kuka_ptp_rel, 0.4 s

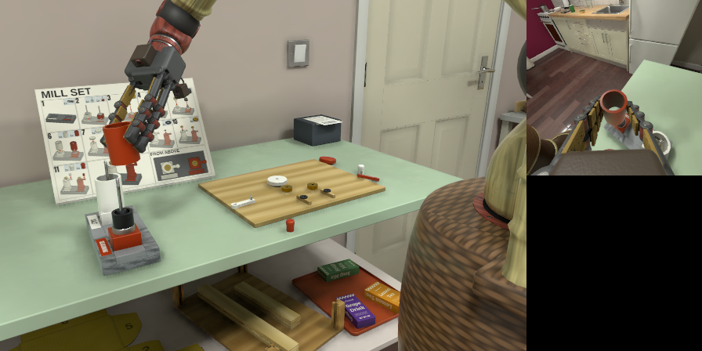R joints -18 28 27 74 49 76 -123, 541 381 1075, -44 63 -65, 86 50 -10, 47. Torso joints 269. Camera -176 615 1253, 77 -55 -33, -59 -81 -2

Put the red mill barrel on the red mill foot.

PTP_REL {A1 -0.68, A2 2.90, A3 2.92, A4 -0.62, A5 3.57, A6 -3.31, A7 -8.53}
GRIP(42.4)
